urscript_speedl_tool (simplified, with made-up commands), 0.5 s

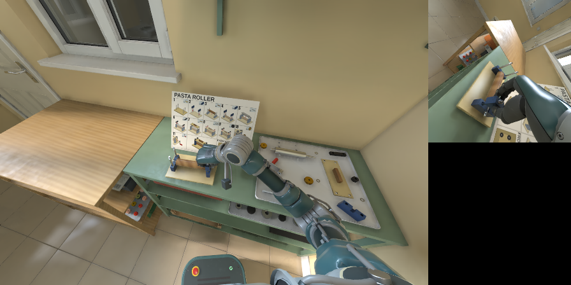R -27 518 334, 3 94 33, -98 -4 19, 13, tips 15 33 124, 25 60 125, 6 61 125, -10 43 56, -22 42 51. Base. Head -3 48. Camera 620, 0 75 66, 100 0 0

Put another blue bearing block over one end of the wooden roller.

speedl(in_tool([0.001, 0.000, 0.004, 0.00, 0.00, 0.00]), a=5)
rq_move(255)
set_thumb([0.000, 0.000, 0.000])
set_index([0.000, 0.000, 0.000])
set_middle([0.000, 0.000, 0.000])
set_ring([0.000, 0.000, 0.000])
set_little([0.000, 0.000, 0.000])
set_base([0.000, 0.000, 0.000])
set_head([0.00, 0.00])
